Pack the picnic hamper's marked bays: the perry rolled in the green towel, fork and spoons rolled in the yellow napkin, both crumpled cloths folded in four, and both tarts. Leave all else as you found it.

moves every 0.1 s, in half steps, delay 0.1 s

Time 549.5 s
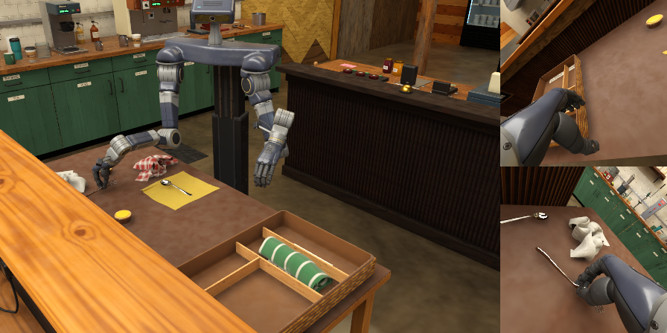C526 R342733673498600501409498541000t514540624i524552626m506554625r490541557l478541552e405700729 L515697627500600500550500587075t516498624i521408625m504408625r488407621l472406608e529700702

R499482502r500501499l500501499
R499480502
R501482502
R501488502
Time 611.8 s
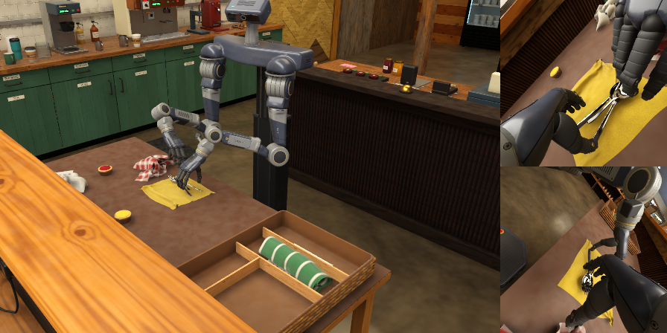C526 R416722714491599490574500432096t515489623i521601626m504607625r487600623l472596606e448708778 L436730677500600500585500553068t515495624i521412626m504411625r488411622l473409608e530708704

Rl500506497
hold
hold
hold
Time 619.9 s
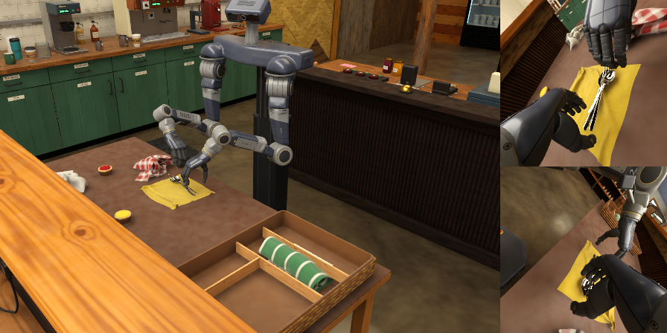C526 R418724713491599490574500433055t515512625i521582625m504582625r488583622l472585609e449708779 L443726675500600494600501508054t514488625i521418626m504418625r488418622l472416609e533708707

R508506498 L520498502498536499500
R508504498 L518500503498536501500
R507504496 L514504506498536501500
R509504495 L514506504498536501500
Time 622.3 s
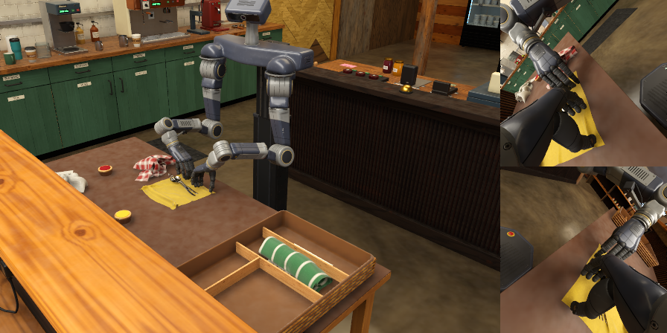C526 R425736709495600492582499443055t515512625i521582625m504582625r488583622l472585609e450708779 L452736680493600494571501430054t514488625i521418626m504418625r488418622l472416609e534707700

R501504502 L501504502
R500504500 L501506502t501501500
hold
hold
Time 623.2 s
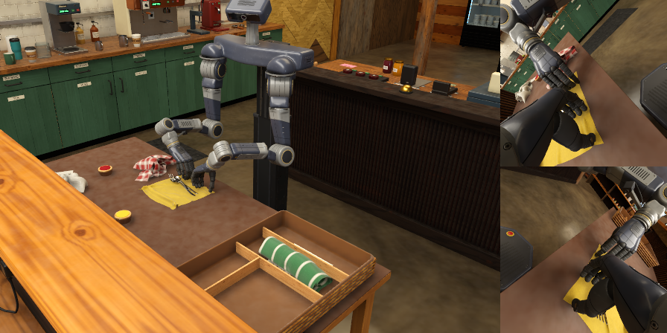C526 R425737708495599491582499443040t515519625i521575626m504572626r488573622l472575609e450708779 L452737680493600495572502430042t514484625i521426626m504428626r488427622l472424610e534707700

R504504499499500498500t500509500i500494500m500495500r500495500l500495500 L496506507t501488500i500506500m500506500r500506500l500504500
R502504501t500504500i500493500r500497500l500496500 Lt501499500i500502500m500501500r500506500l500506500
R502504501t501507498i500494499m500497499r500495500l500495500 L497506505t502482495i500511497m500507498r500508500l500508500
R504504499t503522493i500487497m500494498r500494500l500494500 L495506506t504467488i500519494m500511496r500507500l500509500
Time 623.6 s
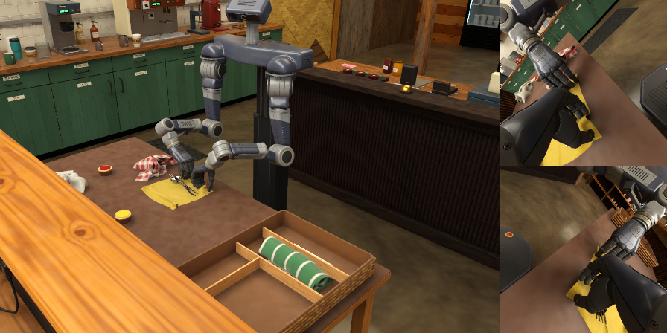C526 R426737708496599491582498443025t514526625i521566626m504566625r488566622l472567609e450708779 L451737681493600495572501430030t514479625i521433626m504434625r488436622l472432610e534707700

R504504499t504531488i499483494m500491497r500495500 L497506505t504464486i499520493m501512496
R504502499t502519493i500488496m500494498r500497500 L499502504501500502500t502482493i499511496m501507498r500504499l500503500
R506500500498500501500t500504499i500496499m500498500r500497500l500497500 L497500505t501494498i500507498m500502500r500503500l500503500
R504500501t500499501i500498500m500501501r500497500 L497500505t500499501i500505500m500500502r500503500l500503500
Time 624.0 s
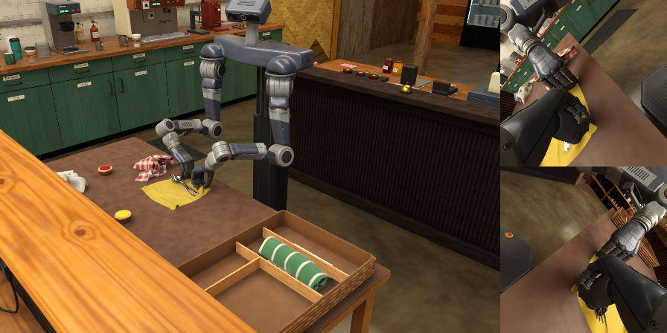C526 R427737707496599491582498443000t517545619i521558623m505558623r488560622l472562609e450708780 L451737682492600495571502430000t516456619i520443623m505445622r488442622l472440610e534707700

Rt499496502i500499500r500497500l500497500 L499502504t500503502i500504500r500503500l500504500
R502500499t499494503m500501501l501498500 Lt500504502i500503500r500504500l500504500
Rt499494503i500501501r500498500l501498500 Lt500503502m500501501r500504500l500504500
Rt500495502 Lt500504502i500500501
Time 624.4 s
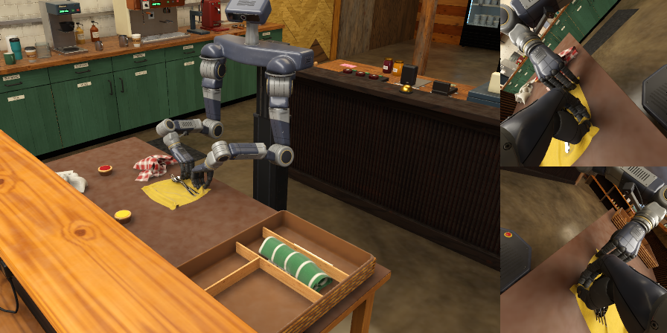C526 R427737707496599490582498443004t515539622i521556624m504560624r488556622l473558609e450708780 L450737682492600495571503430001t516461622i521446624m505445624r488447622l472446610e534707700

Rt500496501l500499500 Lt500504501
Rr500499500l500499500 Lt500503501r500502500l500501499
Rt500497501 Lt500503501
Ri500502501 Ll500501500
Rt501506499i500498500m500498500 Lt500495499i500503500m500502500
Rt502519492i500491496m500494498 Lt502481493i500510497m500506498
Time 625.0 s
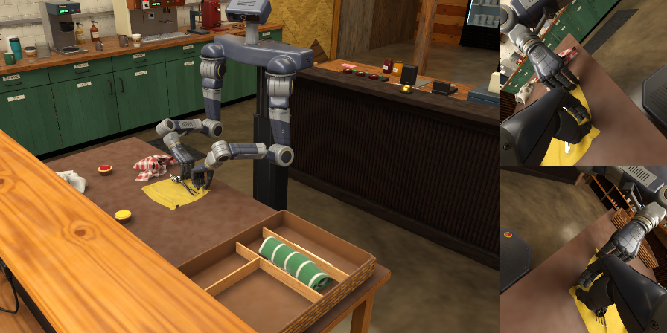C526 R427737707496599490582498443007t515536623i521557624m504560624r488555622l473557609e450708780 L450737682492600495571503430002t516463623i520447624m505446625r488450622l472448609e534707700

Rt504532483i499483492m500490496r500499500l500499500 Lt504468484i499517492m500510496
Rt504531482i499482492m500490496 L502504501t505465480i499520490m500510495r500502500l500502500
Rr500499500l500499500 Lt504465480i497521490m500508496
R502500499t505530482i501480491r500499500l500499500 Lm501508496r500503500l500502500
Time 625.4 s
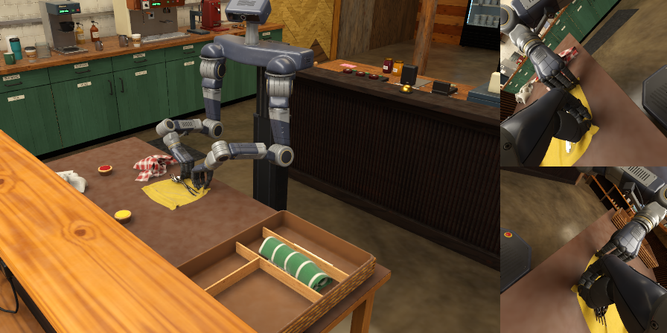C526 R427737707496599490582498443000t514544621i518556624m504553623r488554622l473556609e450708780 L450737682492600495571503430000t516460622i521447625m504452623r487451622l472449609e534707700

Rt506531482i502478491m501493498r500498500l500498500 L501504502t505465479i498523489
R502500499m501493497r500498500l500498500 Lt505464479m501508496
Rm501492497r500498500l500498500 L501504504m500509496
Rt504531481i498477489m500492496r500498500l500498500 L499504502i497524489
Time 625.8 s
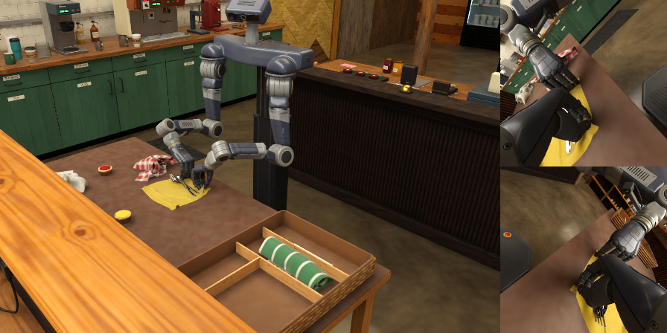C526 R427737706496599490582498443000t516545621i522556625m505552623r488552622l472554609e450708780 L450737682492600495571503430000t516460623i521448625m504453623r487453622l472451609e534707700

Rt504531481r500498500l500498500 L499504502t505463478i498524488
Ri497477489m500492496 Lt505462478i497524488m501509495
Li497524488
Rr500499500 Lm501509495
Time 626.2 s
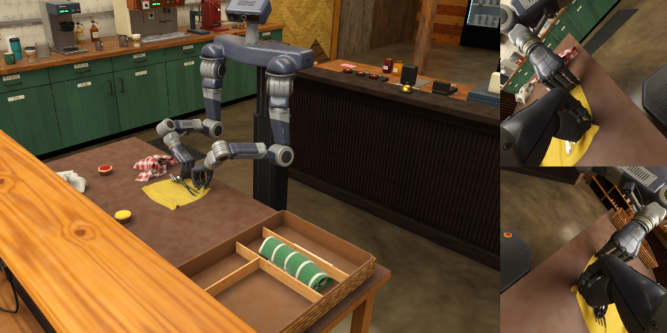C526 R427737706496599490582498443000t516546621i521556625m504552623r488550622l472552609e450708780 L450737682492600495571503430000t516460623i522449626m503454623r488454622l472451609e534707700

Rt505532481l500499500 Lt505461478i497525488
Rm501492497 Lm502509495
R502500501i497476489 L501502502i497525487m499510494
R501492502500504500500m501492496r500499500 L500494500t505460477
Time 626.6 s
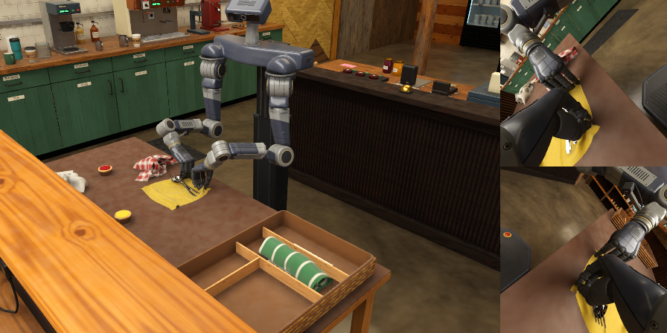C526 R427737706496599490582498443000t516546622i522556626m504551623r488549622l472551609e450708780 L450737682492600495571503430000t516460624i521449626m504453624r488454622l472451609e534707700

R498484501500508500500t505532480i497475488m501492496l500499500 L501486498m501510495
R496480499500508500500 L501480498i497526487m500511494
R496480499500506500500t503525486i498479491m501494497 L499480496
R496482499500506500500t502518491i498483493m501496498 L499480496
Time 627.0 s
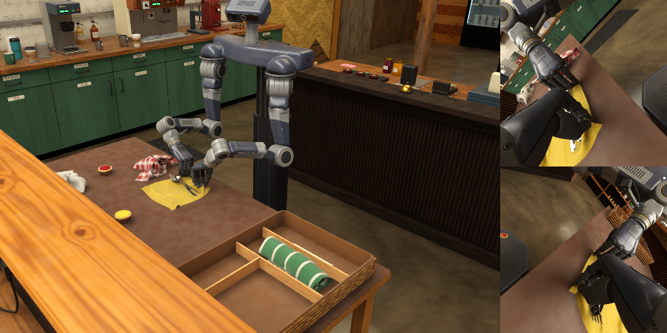C526 R426733706495599491579498439000t516546622i522556626m504551624r487548622l472550609e450708780 L450734682492600495571502430000t516460624i521448626m504453625r488454622l472451609e533706699

R496484499500506500500t501512495i499486495m500497499 L501484498t505460476
R498490501500504500500 L501490498
hold
Rr500499500 L501500502
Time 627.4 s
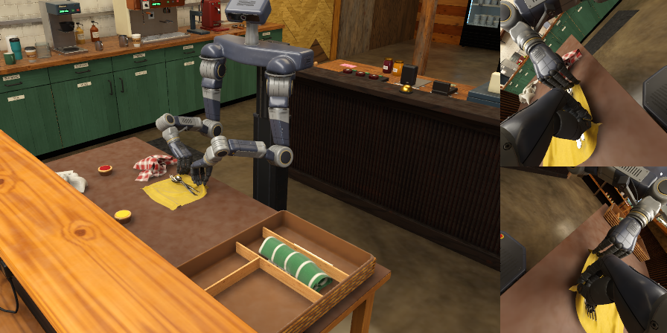C526 R426731706495599491577498436000t517546622i521557626m504551624r487548622l472550609e450708779 L449731681492600495571502430000t516460624i521448626m504453624r488454622l472451609e533706696

hold
hold
hold
hold
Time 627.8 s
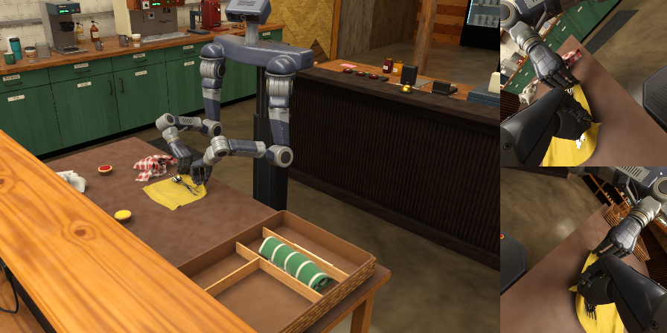C526 R426731706495599491577498436000t517546622i521557626m504551624r487547622l472550609e450708779 L449731681492600495571502430000t516460624i521448626m504453624r488454622l472451609e533706696

hold
R492488494503504497500 L493490490505500496500
R486480488508508493500 L483482480508500491500
R483482486508506493500 L481484479508500491500
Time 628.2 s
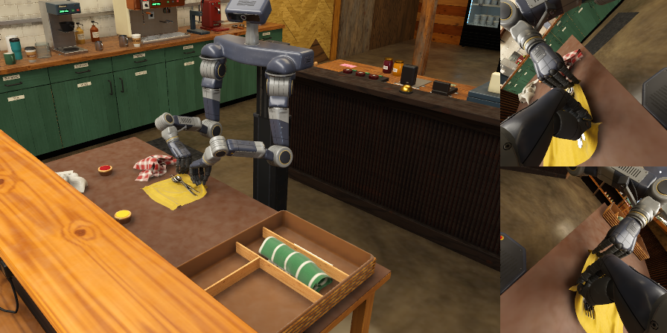C526 R425729705497600493576498435000t517546622i521557626m504551624r487547622l472550609e449708777 L448730679494600498571503430000t516460624i521448626m504453624r488454622l472451609e532705694

R486490489506504494500 L484490482506500494500
R489492493505506494500 L487492485506500494500e486482460
R490492495505506496500 L488492487506500494500
R489494491503504497500 L486496488506500494500
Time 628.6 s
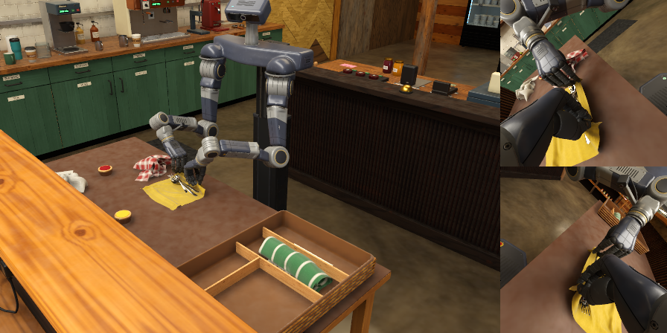C526 R421727702502600499573498431000t517546622i521557626m504551624r487547622l472550609e444706770 L444727675501600504571502430000t516460624i521448626m504453625r488454622l472451609e527700681

R488496489503502497500 L485500486508500493500
R488498487505502494500 L484502482508500493500
R488498487505502494500 L485502484506500492500
R489500491505500496500 L485506486506500492500
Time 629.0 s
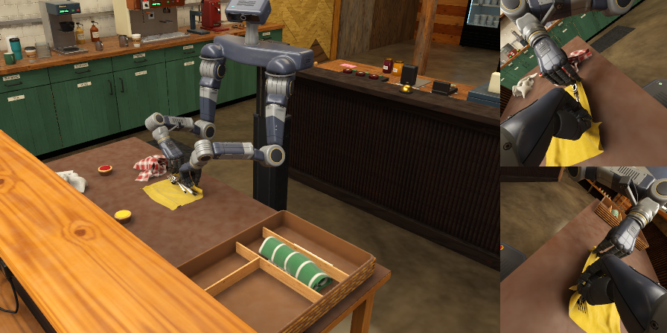C526 R419727699505600502571498430000t517546622i521557626m504551624r487547622l472550609e442705767 L441728672506599510571503430000t516460624i521448626m504453625r488454622l472451609e523697677

R491500492505500496500 L488508487508500493500
R491502492505500496500e493490477 L488508489508500493500
R491502492503500497500 L490508488506500494500
R495502497501500498500 L494504494
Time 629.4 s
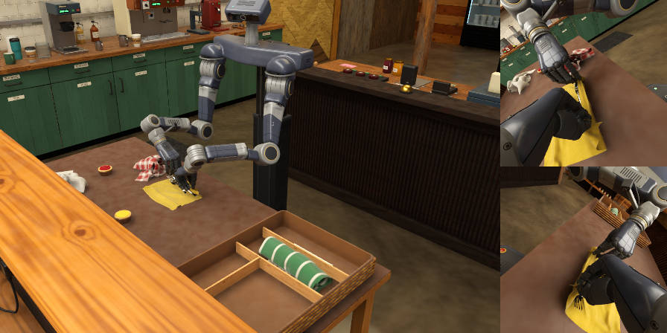C526 R417727697508600506571498430000t517546622i521557626m504551624r487547622l472550609e440703763 L438730669512598516572503430000t516460624i521448626m504453625r488454622l472451609e517693672

R498498501
L502500501
hold
L502500501499500498500
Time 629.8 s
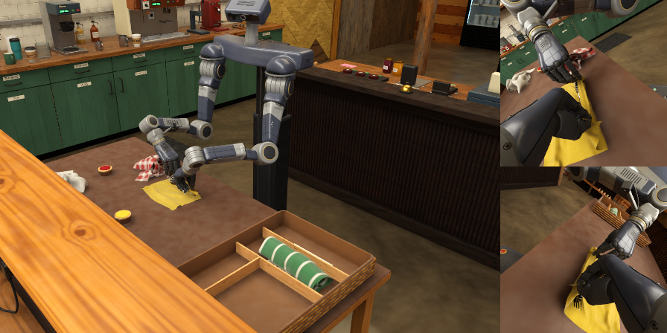C526 R416727697509599506571498430000t517546622i521557626m504551624r487547622l472550609e439702761 L438730668512598517572503430000t516460624i521448626m504453625r488454622l472451609e516692671

R501500502
L500498500
hold
hold
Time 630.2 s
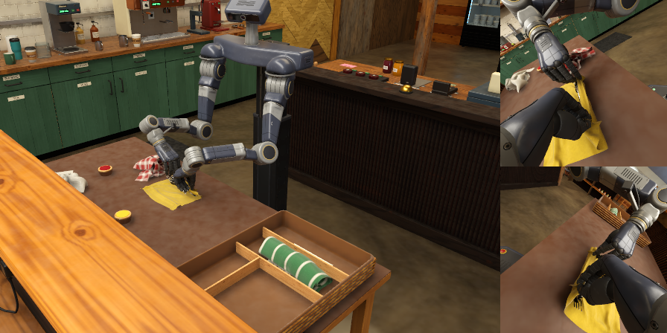C526 R416727697509599506571498430000t517546622i521557626m504551624r487547622l472550609e439702761 L437730668513598517572502430000t516460624i521448626m504453625r488454622l472451609e516691671

hold
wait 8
R498500499510500491500 L499500498506500494500
R494502495518500482500 L496502495513500488500
R489502493519500482500t501515493i499484494m501496498 L494504494514502485500
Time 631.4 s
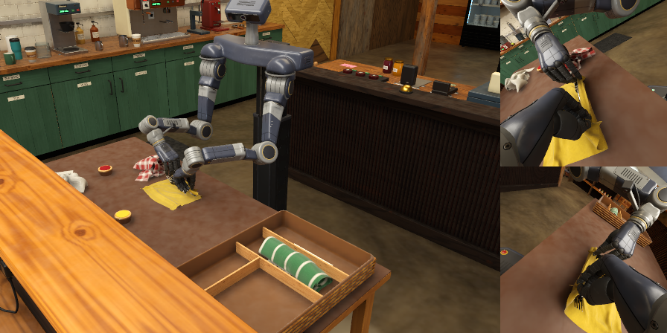C526 R416727697512599509571498430000t517546622i521557626m504551624r487547622l472550609e438702760 L437730668515597519572502430000t516460624i521448626m504453625r488454622l472451609e514690670

R490502495521498481500t502519491i498482493m501495498 L494504494514502485500
R493500496521498479500t502523488i498480491m501494497 L496502495516500485500
R494500495519500480500t503526485i497477490m501493496 L496502495516500485500
R494502495519500482500t503529482i495476488m501491495 L496502495514500485500
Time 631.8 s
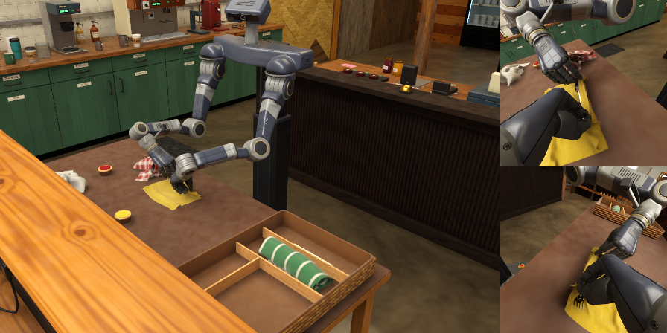C526 R415728695527593525572498430000t517547622i524556626m504551625r487547622l472550609e431696752 L436731667526592530571503430000t516459624i521448626m504453625r488454622l472451609e506685667

R492502494519500482500t503526484i493482491 L496502495514500485500
R492502494519500482500t502519490i495485493m500493496 L496504495514502485500
R494502495519500482500t503517491 L496502495512502486500
R498500499511500488500t504521489i497481492m501491496 L499500498508500491500
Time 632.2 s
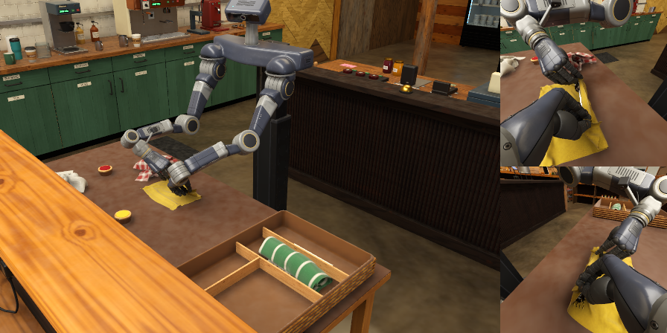C526 R414728694540583538571498430000t515550621i523554626m504553625r487547622l472550609e424689745 L435732666536584541571503430000t516459624i521448626m504453625r488454622l472451609e495676666

Rt504524485i496480490m501490495 L503498503
Rt504519490i497482492m501492496l500499500
Rt503511495i499485494m501494497
Rt502509496i498486495m501494498
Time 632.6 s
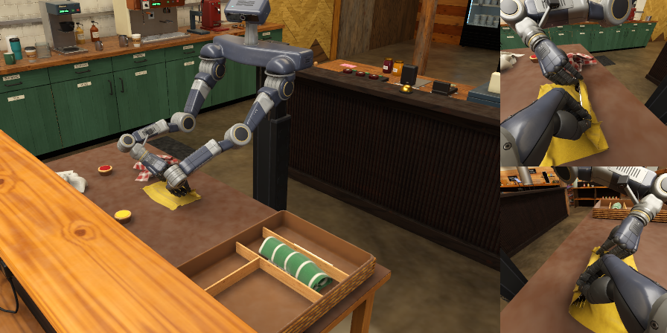C526 R413728694545579543571498430000t515550621i522555626m503553625r487547622l472549609e422686743 L435732665540581544571503430000t516459624i521448626m504453625r488454622l472451609e489671666

hold
hold
L505498503
Rt503510495
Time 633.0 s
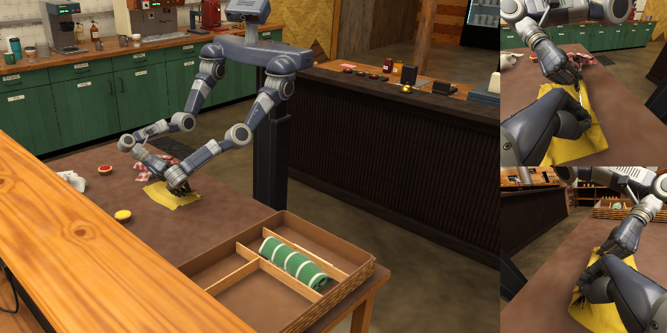C526 R413728694544579542571498430000t514550621i522555626m503552625r487547622l472549609e422686743 L435732665540581544571503430000t516459624i521448626m504453625r488454622l472451609e489671666

hold
hold
hold
hold
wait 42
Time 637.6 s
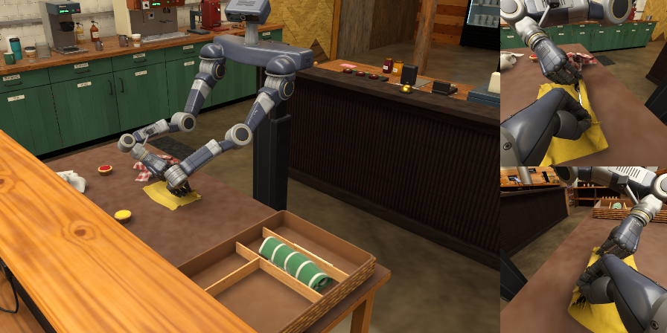C526 R413728694544579542571498430000t514549621i522555626m503552625r487547622l472549609e422686743 L435732665540581543571503430000t516459624i521448626m504453625r488454622l472451609e490671666

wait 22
R499498504
R498498507t502502499i499494497m501501499r499506501l499506501
R496498507t501483503i500510500m501510500r499519501l498516502
R496498507t501469503i500520499m500520501r500528500l500527500
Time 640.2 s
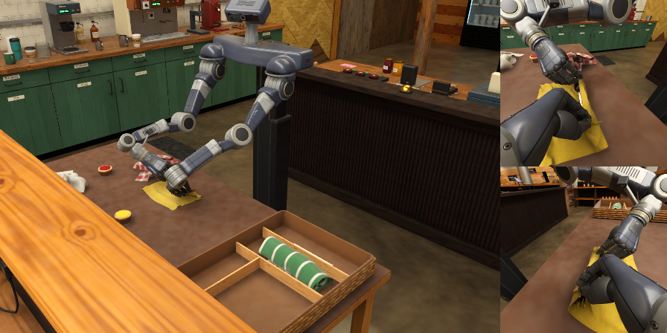C526 R413728694544579542571498430000t515549621i522556626m503554625r487551622l471552610e422686744 L435732665540581544571503430000t516459624i521448626m504453625r488454622l472451609e490671666

R498498507t500467503i499518499m501521500r500522500
R498498507t500480500i499514499m500516499r501510499
R498498507t500493500m500507499r501505499l501507499
R497498505m500502500
